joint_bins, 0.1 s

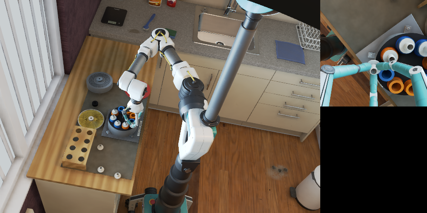R joints 92 75 -101 139 -97 84 -39, 274 -236 136, 0 0 -100, 24 -97 0, 11, tips 0 -12 198, 10 6 199, -11 6 198. Torso joints 482. Base. Camera 388 827 1610, -14 -62 -77, -99 5 14

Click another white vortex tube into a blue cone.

127 132 128 127 127 128 123 0 128 128 128 128 128 128 128 128 128 128 128 128 128
